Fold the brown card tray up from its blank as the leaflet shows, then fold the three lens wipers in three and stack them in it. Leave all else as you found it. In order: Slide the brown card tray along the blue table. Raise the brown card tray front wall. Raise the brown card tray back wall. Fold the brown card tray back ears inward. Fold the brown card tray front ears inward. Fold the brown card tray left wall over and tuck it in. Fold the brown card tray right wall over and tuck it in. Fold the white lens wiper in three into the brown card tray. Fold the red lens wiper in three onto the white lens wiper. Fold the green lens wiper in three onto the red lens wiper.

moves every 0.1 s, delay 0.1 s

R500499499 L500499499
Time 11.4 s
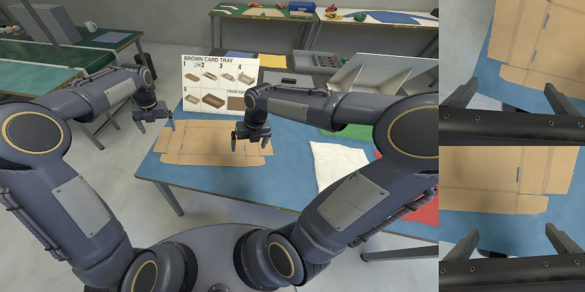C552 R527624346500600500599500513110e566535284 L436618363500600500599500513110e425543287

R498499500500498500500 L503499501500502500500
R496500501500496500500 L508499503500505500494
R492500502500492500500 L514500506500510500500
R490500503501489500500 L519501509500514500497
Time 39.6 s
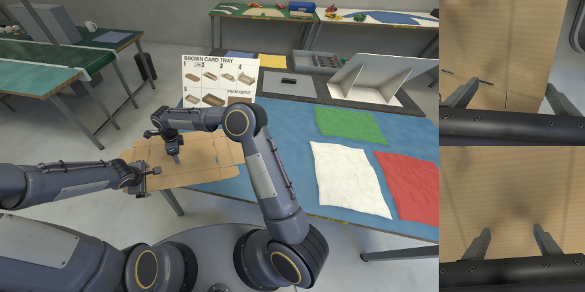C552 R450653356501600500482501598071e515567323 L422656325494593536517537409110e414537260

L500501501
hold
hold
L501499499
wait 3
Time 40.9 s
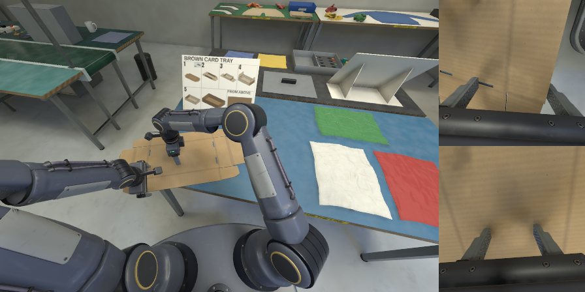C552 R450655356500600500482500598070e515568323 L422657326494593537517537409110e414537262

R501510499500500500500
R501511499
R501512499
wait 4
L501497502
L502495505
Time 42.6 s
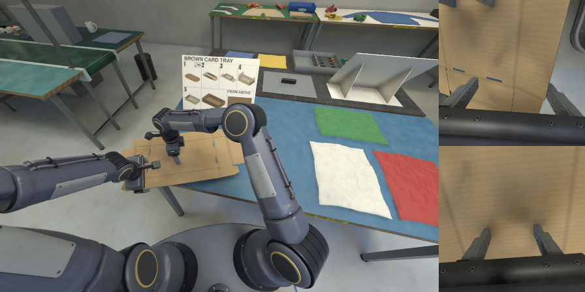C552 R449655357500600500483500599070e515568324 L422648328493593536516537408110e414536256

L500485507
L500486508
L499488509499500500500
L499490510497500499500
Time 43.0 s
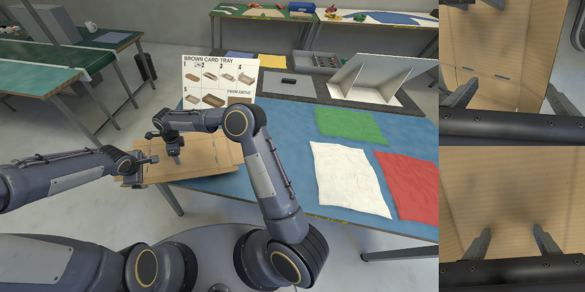C552 R449655357500600500483500599070e515568324 L422643330493593536516537408110e415535253

L499491511496500499500
L499492511496500499500
hold
L500497504
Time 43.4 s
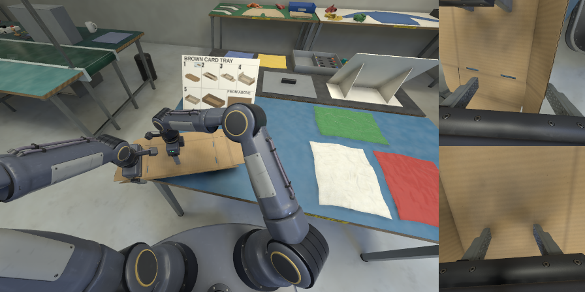C552 R449655357500600500483500599070e515568324 L421641333495595530516530406110e414536255

hold
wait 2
L500496507499500500500
L499495512497500500500
L498495515496500499500
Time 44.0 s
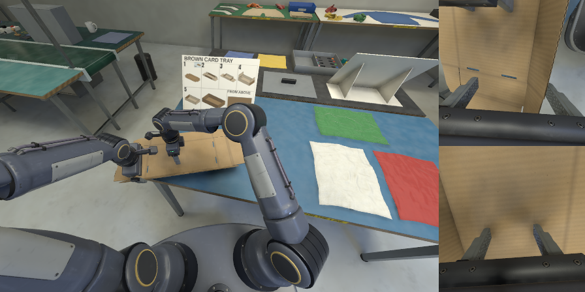C552 R449655357500600500483500599070e515568324 L421641334495596529516530406110e414536256

L498497515496500499500
L498499515496500499500
L499500514497500500500
L499500514
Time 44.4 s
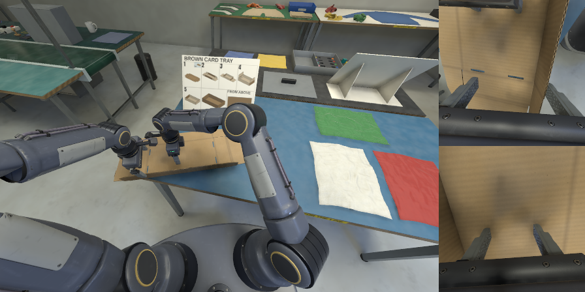C552 R449655357500600500483500599070e515568324 L420639339496598522517522404110e412538263

L499501514
L499501513
L499502511
L499502509
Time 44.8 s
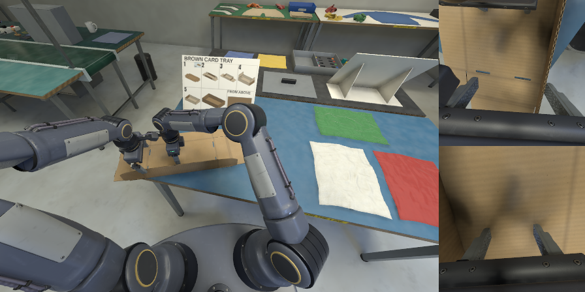C552 R449655357500600500483500599070e515568324 L420640343496598519517520403110e412539267

L499502507
L500502504
hold
L500501502501500500500
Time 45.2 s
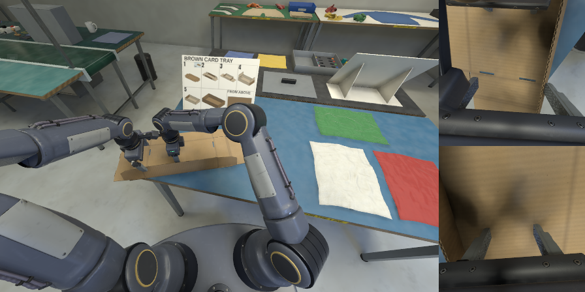C552 R449655357500600500483500599070e515568324 L419640345496598520517520403110e411540269

L500501502
hold
hold
L501500498
L501499494
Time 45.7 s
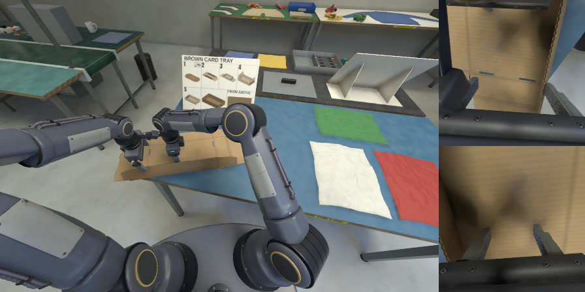C552 R449655357500600500483500599070e515568324 L419640345497598519517519403110e411540269

L502498490
L502499489
L502500489
L502500490
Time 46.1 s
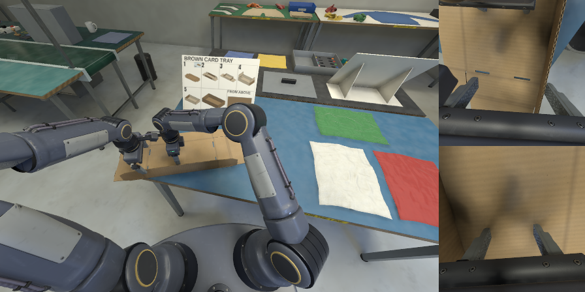C552 R449655357500600500483500599070e515568324 L420640342497598520517520403110e412539266

L502500492
L502501494
L501500496
hold
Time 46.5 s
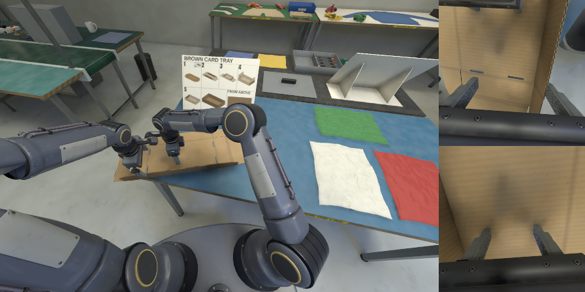C552 R449655357500600500483500599070e515568324 L420640338496598520517521404110e412538263

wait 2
R501511498500499500460
R501511498500499500460
R501511498500499499460
hold
R502510498
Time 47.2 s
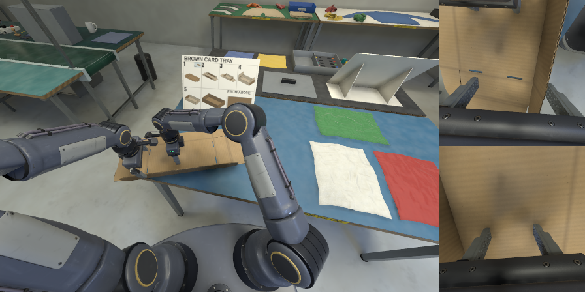C552 R449655356500600500483500599070e515568324 L420640338496598520517521404110e412538263

R502510498500500500464
hold
hold
hold
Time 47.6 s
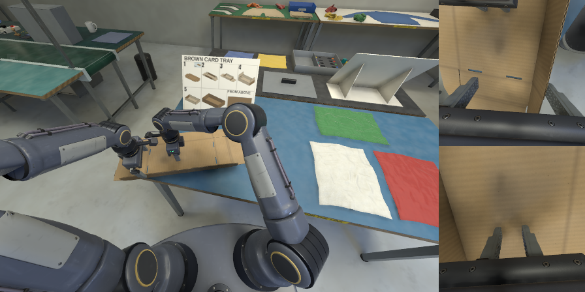C552 R449655356500600500483500598030e515568324 L420640338496598520517521404110e412538263

hold
hold
R501511498
hold
R501510498
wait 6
L500499505
L499498510
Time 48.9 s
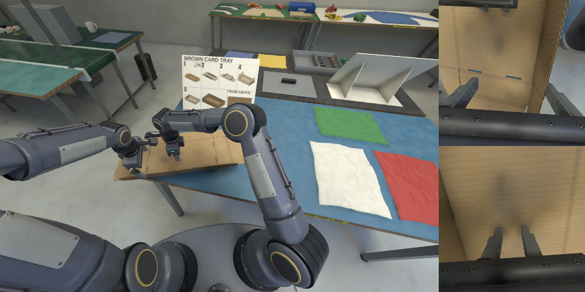C552 R449655356500600500483500598030e515568324 L420640338496598520516521404110e412538263

L498499514
L498500515
L498502514
L498502512
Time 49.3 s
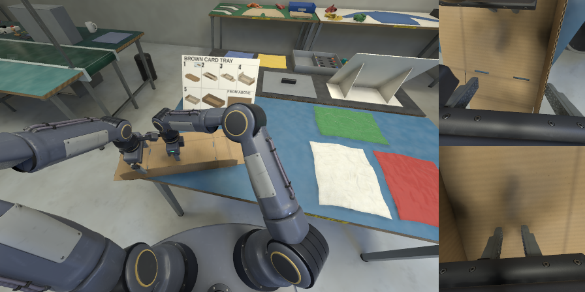C552 R449655356500600500483500598030e515568324 L420640343497598520517520403110e412539266

L499502508
hold
hold
hold
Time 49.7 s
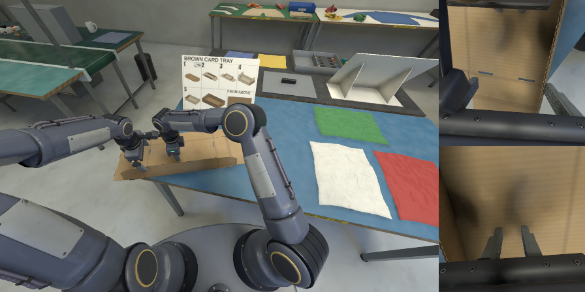C552 R449655356500600500483500598030e515568324 L419640345497598519517520403110e411540269

L500501503
L499502505
L499503506
L499504507
L499504506
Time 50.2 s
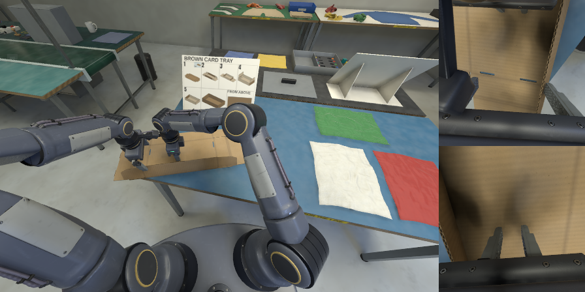C552 R449655356500600500483500598030e515568324 L419640347497598519516520403110e411541270

L499505506
L499505506
L499506506
L499506505
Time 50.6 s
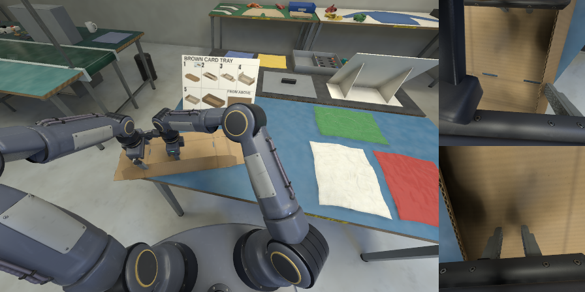C552 R449655356500600500483500598030e514568324 L419642349497598519516520403110e411542273

L499507505
L499507504
L499507504
L499506503
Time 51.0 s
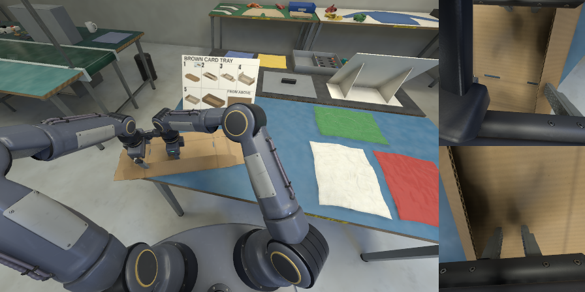C552 R449655356500600500483500598030e514568324 L418643351497598519516520403110e410543275

L499506503
hold
hold
hold
